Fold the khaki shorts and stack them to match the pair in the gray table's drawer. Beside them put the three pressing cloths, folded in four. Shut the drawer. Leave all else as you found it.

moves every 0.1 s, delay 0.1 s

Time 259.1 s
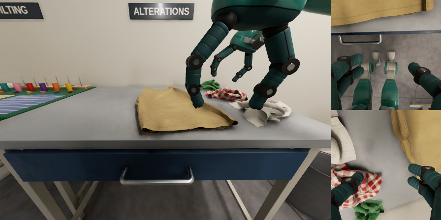C523 R556512360475593526403475495071t500455645i512543646m488543647e610484288 L522512292495600502600505498071t500545645i512456647m488457647e451433301 E500523

R492501500500485496500 L479497524500485497500e472498501
R492500500499485496500 L480497524500485498500e475496499
R492500500499485496500 L481498524500484499500
R492500501500485496500 L482499524500484499500
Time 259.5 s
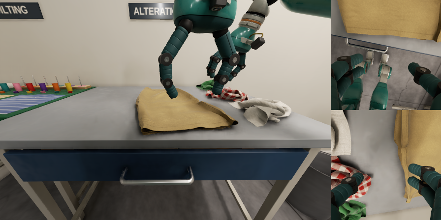C523 R553512360475595519406481472071t500455645i512543646m488543647e606483292 L513511303499600500598501521071t500545645i512456647m488457647e440432301 E500523

R492501500500484496500 L483500524500484499500
R492500500500484496500 L484501523500484500500
R492500500500485496500 L484502522500484500500
R492501500500485495500 L485502523501484500500
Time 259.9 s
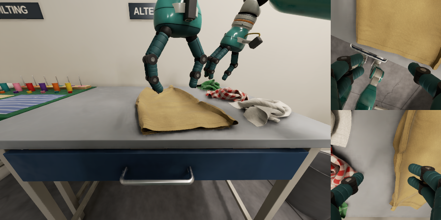C523 R549512360477596514414487450071t500455645i512543646m488543647e602481295 L505511313500600500590500544071t500545645i512456647m488457647e433433301 E500523

R491501500500485495500 L485502523501484500500
R492500500500484496500 L485501523500483500500
R492501500500484496500 L485501523500484500500
R492500500500485496500 L485502523500484500500
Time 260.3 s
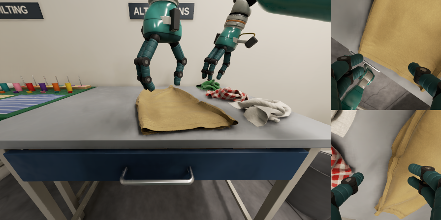C523 R546513360481598509428492431071t500455645i512543646m488543647e597480298 L499512323500600500576500566071t500545645i512456647m488457647e429435301 E500523

R491501499500485496500 L485502523500484500500
R491500500500485496500 L485502522500484500500e498500500
R492500500500484496500 L485501522501484501500
R492500500500484496500 L485501523501483500500
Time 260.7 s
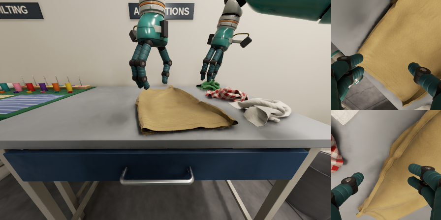C523 R542513360485599505445496416071t500455645i512543646m488543647e592478300 L492513333500600500557500582071t500545645i512456647m488457647e427435300 E500523

R492501500500485495500 L484502523500483500500
R491501500500485495500 L484502523500484500500
R491500500500485496500 L485502523500484500500
R492501499500485496500 L485502523500484500500
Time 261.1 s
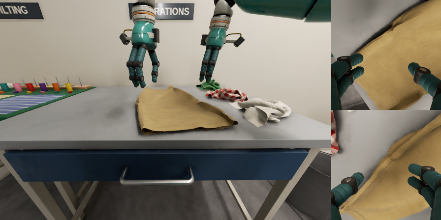C523 R539513360491600502466499406071t500455645i512543646m488543647e587476303 L485513343500600500535500594071t500545645i512456647m488457647e426438301 E500523

R492501499500484496500 L485501522501484500500
R492500500500484496500e492490504 L485501523501484500500
R491500500500485496500e492487504 L485502523500484501500
R492500500500486496500e492490503 L486502521500485501500
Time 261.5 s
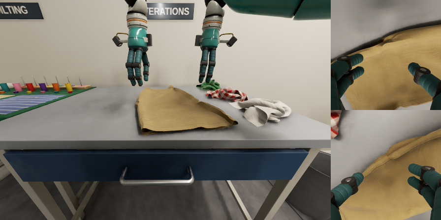C523 R535513359497600500490500401071t500455645i512543646m488543647e583472304 L479514354500600500511500599071t500545645i512456647m488457647e427440302 E500523

R495500500500491498500 L492501513501491500500
hold
hold
L500499500500500500500
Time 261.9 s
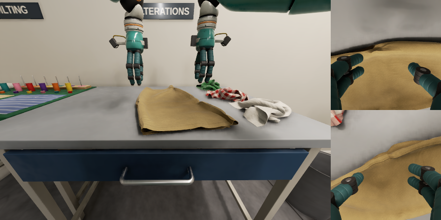C523 R533513359500600500501500400071t500455645i512543646m488543647e582471305 L476514358500600500500500600071t500545645i512456647m488457647e427441303 E500523

hold
L500500500
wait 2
L501500500
hold
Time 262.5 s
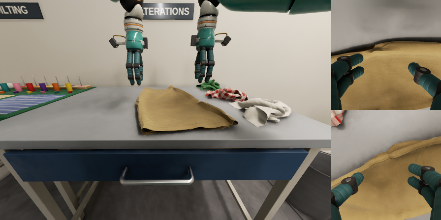C523 R533513359500600500500500400071t500455645i512543646m488543647e582471305 L476514358500600500500500600071t500545645i512456647m488457647e427441303 E500523

hold
hold
R496512501500498500500t500499500i500502500m500502500 L502510500500499500500t500501500i500499500m500498500
R493523502500496500500 L505520500500498500500
R491528503500495500500 L505525500500498500500
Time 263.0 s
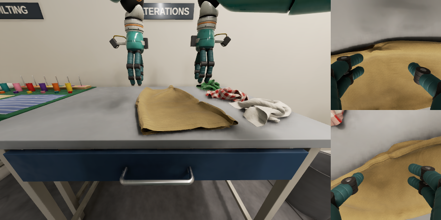C523 R532517360500600500502500400072t500455645i512544646m488544647e581474305 L477517358500600500499500600072t500545645i512456647m488456647e428444303 E500523

R492527503500495500500t500499500 L505524500500498500500t500501500i500499500
R492526502500496500500 L505522499500498500500
R493524502500496500500 L504521500500498500500
R496519502 L503518500
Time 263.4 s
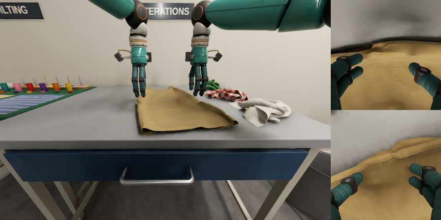C523 R529528361500600500509500400074t500454645i512545646m488545647e577479305 L479527358500600500496500600074t500546645i512455647m488455647e430449305 E500523

R497515501501498500500 L502515500
R499513500 L501511500
R500511500500500500500 L500511500
R500510500 L500511500
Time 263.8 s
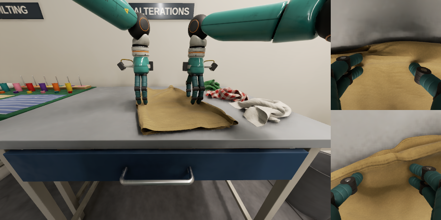C523 R528535361500600500512500401074t500454645i512545646m488545647e577482305 L480533358500600500495500600074t500546645i512455647m488455647e431452306 E500523

R500510500 L500510500
R500507500 L500506500
hold
hold
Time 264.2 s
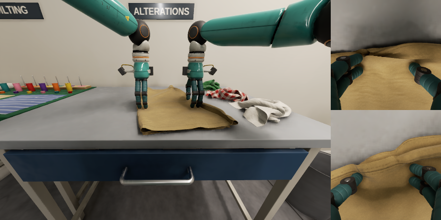C523 R528538361500600500512500401074t500454645i512545646m488545647e577483305 L480537358500600500495500600074t500546645i512455647m488455647e432453306 E500523

hold
hold
Rm500499500 Li500499500
hold
hold
hold
Rt500501501 Lm500500499
Ri500500501
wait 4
Lm500500501
Rm500499501
hold
Rt500500499 Lt500501501
Ri500500499m500499500
hold
Rt500501500 Lt500501500
Rt500508500i500495500m500495500 Lt500493499i500505500m500506500
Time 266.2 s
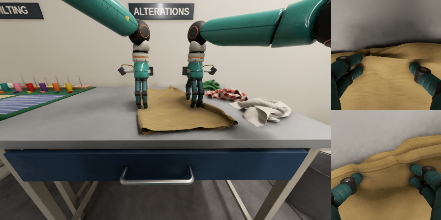C523 R528538361500600500512500401074t500454645i512545646m488545647e577483305 L480537358500600500495500600075t500547646i512455647m488455647e432453306 E500523

Rt500513499i500490500m500491499 Lt500486498i500511499m500511499
Rt500515499i500489500m500489499 Lt500480497i500515498m500515498
Ri500490500m500490499 Lt500484497i500515498m500514498
Rt500507500i500492500m500492500 Lt500490499i500511499m500511499
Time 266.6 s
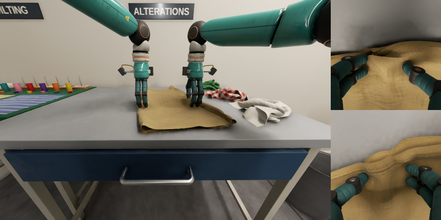C523 R528538361500600500512500401053t500467644i512537646m488537646e577483305 L480537358500600500495500600045t500530644i512468645m488468645e432454306 E500523

Lt500496500i500506500m500506500
Rt500499500i500498500m500499500 Lt500503501i500500501m500500501
Rt500494501i500503501m500504501 Lt500510502i500492502m500492502
Rt500491501i500506501m500506501 Lt500513501i500489501m500488501
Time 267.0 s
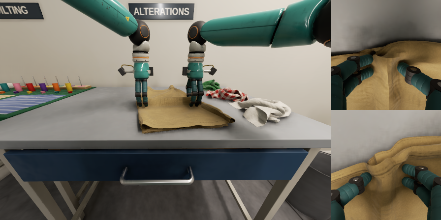C523 R528538361500600500511500401050t500467645i512534646m488534646e577483305 L480537358500600500495500600042t500530644i512471646m488471646e432454306 E500523

Rt500491501i500506501m500506501 Lt500512501i500489501m500488501
Rt500492500i500507500m500506500 Lt500509500i500490500m500490500
Ri500506500m500505500 Li500492500m500492500
Rt500496500m500505500 Lt500504500
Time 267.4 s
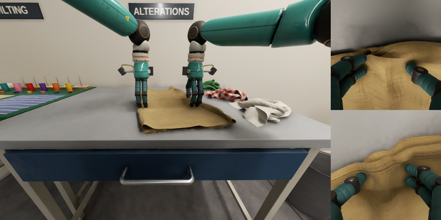C523 R528538361500600500511500401063t500459645i512539647m488539646e577483305 L480537358500600500495500600065t500542645i512460646m488460646e432453306 E500523

Rt500500501i500501500m500501500 Lt500501500i500499500m500499500
Rt500506500i500495500m500495500 Lt500492500i500507500m500507500
Rt500513498i500490499m500490499 Lt500482498i500514499m500514499
Rt500518496i500486498m500486498 Lt500474495i500520497m500520497
Rt500516497i500486498m500486498 Lt500477495i500519497m500519497
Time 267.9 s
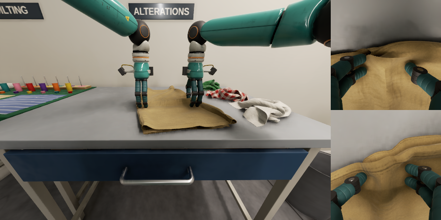C523 R528538361500600500512500401052t500465645i512535646m488535646e577483305 L480537358500600500495500600048t500532644i512467646m488467646e432454306 E500523

Rt500509499i500491499m500490499 Lt500487497m500512498
Rt500503500m500495500 Lt500496500i500506500m500505500
Rt500497502i500501501m500501501 Lt500505502i500498501m500498501
Rt500492503i500506502m500507502 Lt500514504i500490503m500490503
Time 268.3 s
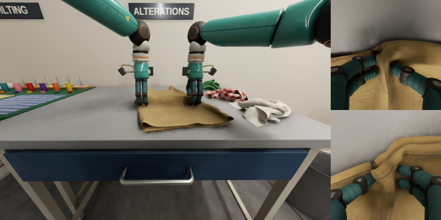C523 R528538361500600500511500401031t500476643i512525645m488525645e577483305 L480537358500600500495500600019t500516641i512480644m488481644e432454306 E500523

Rt500489503i500509502m500509502 Lt500518503i500486502m500486502
Rt500489501i500509501m500509501 Lt500514503m500488502
Rt500491501i500508501m500508501 Lt500509501i500490501m500490501
Rt500493501i500507501m500507501 Lt500506501m500493501
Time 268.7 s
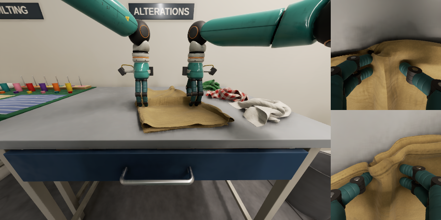C523 R528538361500600500511500401047t500467645i512531646m488532646e577483305 L480537358500600500495500600047t500533645i512469646m488469646e432453306 E500523

Rt500495501 Li500495500
Rt500499500i500501500m500501500 Lt500501500i500499500m500499500
Rt500507499i500495499m500495499 Lt500493499i500505499m500505499
Rt500513497i500490498m500490498 Lt500486497i500511498m500511498
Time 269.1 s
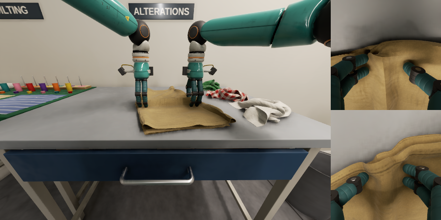C523 R528538361500600500511500401052t500465645i512534646m488534646e577483305 L480537358500600500495500600053t500535645i512466646m488466646e432453306 E500523

Rt500519495i500485497m500485497 Lt500480495i500515497m500515497
Rt500516496i500487498m500487498 Lt500483496i500514498m500514498
Rt500509498 Lt500492498i500509499m500508499
Rt500502501i500496501m500496501 Lt500498500i500504500
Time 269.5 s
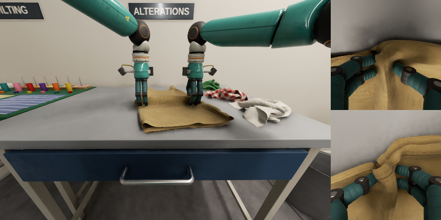C523 R528538361500600500511500401021t500482641i512520644m488520644e577483305 L480537358500600500495500600019t500516641i512480644m488481644e432454306 E500523

Rt500497502i500501501m500501501 Lt500504502i500499501m500498501
Rt500492503i500506502m500506502 Lt500509503i500494502m500493502
Rt500489503i500509502m500509502 Lt500512503i500492502m500491502
Rt500489503i500509502m500509502 Li500492502m500492502
Rt500491502i500508501m500508501 Lt500507502i500494501m500494501
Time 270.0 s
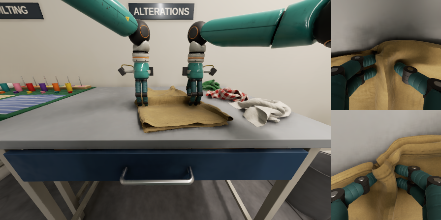C523 R528538361500600500511500401032t500475644i512524646m488524646e577483305 L480537358500600500495500600034t500526644i512475646m488475646e432453306 E500523

Rt500493502i500506501m500506501 Lt500504501i500495501m500495501
Rt500494501i500505501m500505501 Lt500503501
Rt500499500i500501500m500501500 Lt500499500i500499500m500499500
Rt500506498i500496499m500496499 Lt500495499i500505499m500504499
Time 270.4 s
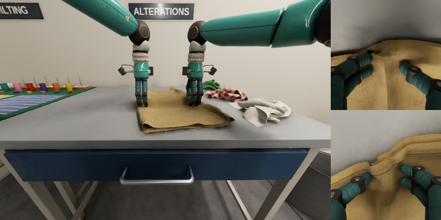C523 R528538361500600500511500401043t500470646i512529647m488529647e577483305 L480537358500600500495500600042t500530646i512471647m488471647e432453306 E500523

Rt500512497i500491498m500491498 Lt500489497i500509498m500508498
Rt500517495i500487497m500487497 Lt500487497i500511498m500510498
Rt500518495i500486497m500486497 Lt500487496i500511497m500511498
Ri500489498m500489498 Lt500492498i500508498
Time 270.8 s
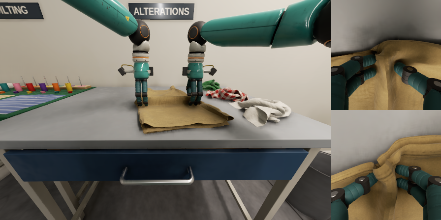C523 R528538361500600500511500401017t500485641i512519644m488518644e577483305 L480537358500600500495500600021t500518643i512480645m488480645e432453306 E500523

Rt500505500i500494500m500494500 Lt500497500i500505500m500504500
Rt500500502i500498501m500498501 Lt500501502i500501501m500501501
Rt500498502i500499501m500499501 Lm500499501
Rt500496502i500501501m500501501 Lt500503501i500499501m500498501
Rt500493502i500504501m500504501 Lt500505501i500497501m500496501
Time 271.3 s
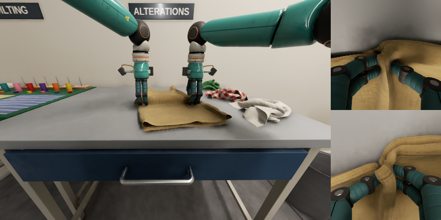C523 R528538361500600500511500401011t500487643i512515645m488515645e577483305 L480537358500600500495500600017t500517644i512483645m488483645e432453306 E500523

Rt500491503i500506502m500506502 Lt500506502i500496502m500495502
Rt500491503i500506502m500507502 Lt500505502i500496501
Rt500492503i500506502 Lt500504502
Rt500495502i500503501m500503501 Lt500501500i500500501m500499500
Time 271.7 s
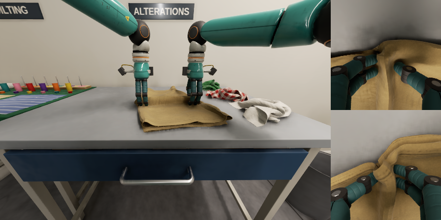C523 R528538361500600500511500401024t500479645i512520646m488520646e577483305 L480537358500600500495500600026t500522646i512479646m488480647e432453306 E500523

Lt500496499i500504499m500503499
Lt500492497i500506498m500505498
Lt500492498i500506498m500506499
Rt500499500 Lt500492497i500507498m500506498
Rt500506498i500495499m500495499 Lt500490497i500509498m500508498
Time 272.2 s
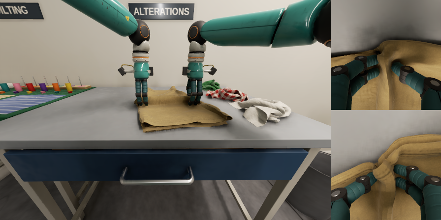C523 R528538361500600500511500401024t500479645i512520647m488520646e577483305 L480537358500600500495500600015t500516644i512484645m488484645e432453306 E500523

Rt500513496i500490497m500490497
Rt500517493i500486495m500487495 Lt500495499i500505499m500504500
Rt500518493i500485495m500486495
hold
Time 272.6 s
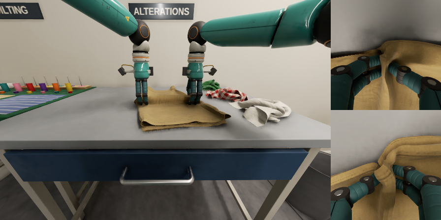C523 R528538361500600500511500401007t500489642i512513644m488513644e577483305 L480537358500600500495500600008t500512643i512487645m488487645e432453306 E500523

Rt500514494i500488496m500488496 Lt500493498i500507498m500506498
Rt500518491i500485494m500485494 Lt500485493i500513495m500512495
Rt500519490i500484493m500484493 Lt500479489i500518492m500517492
Ri500484493 Lt500479489m500517493
Rt500519490m500484494 Li500518493
hold
Li500518492m500517492
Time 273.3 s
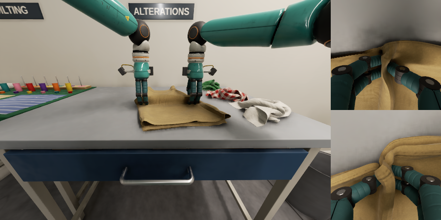C523 R528538361500600500511500401005t500490642i512512645m488512645e577483305 L480536358500600500495500600004t500510643i512489645m488489645e432453306 E500523

Ri500483493m500483493 Lt500480489
Lm500518492
hold
R501501500t500520490 L500501500
R501498500 L500498501
R500494500 L500495501
R500492500t500520489 L500492501i500518492
R500490501 L500490501
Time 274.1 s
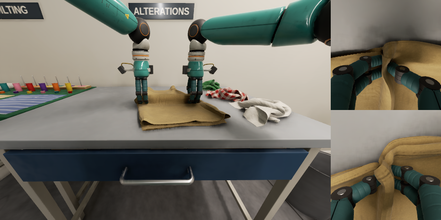C523 R528536361500600500511500401004t500490643i512512645m488511645e577482305 L480534358500600500495500600003t500510643i512490645m488490645e431452306 E500523

R500483502500502500500 L500483503
R500477503500503500500 L499477505500501500500t500479489e502487498
R499474503500504500500 L499475505500502500500
R499475503500504500500 L499475505
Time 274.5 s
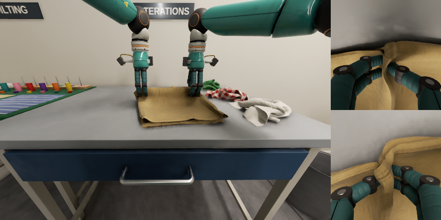C523 R528527362500600500507500400004t500490643i512512645m488511645e576478306 L479525360500600500497500600003t500510643i512490645m488490645e432447305 E500523

R499474503500503500500e497482502 L499474505500501500500
R499475503500503500500 L499474505500502500500
R500474503500504499500 L499475505
R499478502500504500500 L499478505500502500500
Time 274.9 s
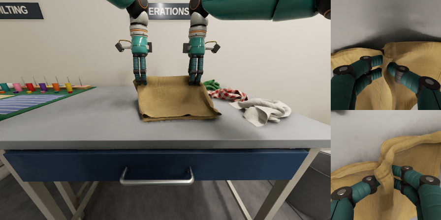C523 R527516363500600500502500400004t500490643i512511645m488511645e574471307 L479515362500600500499500600003t500510643i512490645m488490645e433443304 E500523

R499486501500502500500 L500486503
hold
hold
hold
hold
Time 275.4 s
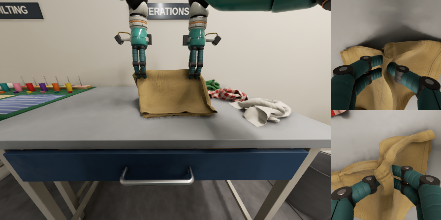C523 R527512364500600500501500400004t500490643i512511645m488511645e573469307 L479511363500600500500500600003t500510643i512490645m488490645e433442304 E500523

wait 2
R500489503503500500500 L499489502503500500500
R500477505506500500500 L499478505506500500500
R500472504508500500500i500483493 L499472505508500500500t500479488
R500474504507500500500 L500474505508500500500
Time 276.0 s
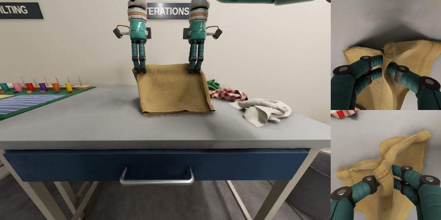C523 R527505365500600507501507400004t500490643i512511645m488511645e575466307 L479504364500600507500493600003t500510643i512490645m488490645e431438302 E500523

R500473505507500500500t500521489m500483493 L500474506507500500500i500518492
R501473505507500500500i500483492 L499473506507500500500
R501474505507500500500 L499473505507500500500
R500476504507500500500i500482492m500483492 L499475504507500500500
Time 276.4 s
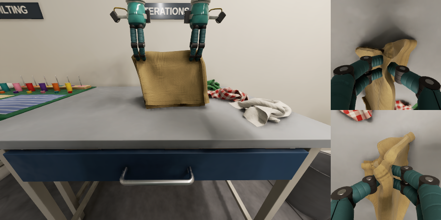C523 R527493368500598518501518402004t500490643i512511645m488511645e576460306 L478492367500598518500482598003t500510643i512490645m488490645e430431299 E500523

R500485502 L499485503
R500494501502501500500
Rt500522488
R500500500500500500500
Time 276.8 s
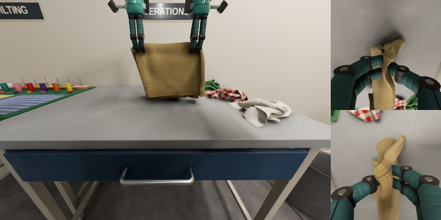C523 R527489369500598522500522402004t500490643i512511645m488511645e576459306 L478488368500598522500478598003t500510643i512490645m488490645e429430298 E500523

hold
R500500500
R500501500 L500501500
R500502500e502497499 Le502495499
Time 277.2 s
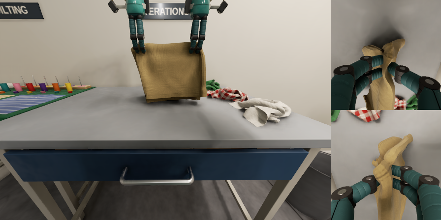C523 R527490369500598522500522402004t500490643i512511645m488511645e576459306 L478488368500598522500478598003t500510643i512490645m488490645e429430298 E500523

Re502494498 L500501500e503492499
R501500500e501492497 Le502491500
Re501491496 L500502500e502491500
Re500489495 Le503490499
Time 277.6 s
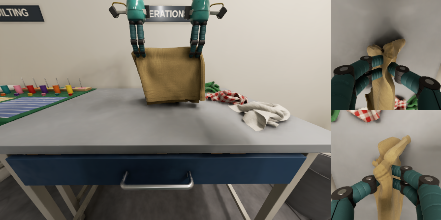C523 R527495368500598522500522402004t500490643i512511645m488511645e577461304 L478494368500598522500478598003t500510643i512490645m488490645e430431297 E500523

Re499489494 Le503490499
Re498487493 L500500500e504489498
Re498488494 L499500499e505490498
R500500500e498490495 Le504492498
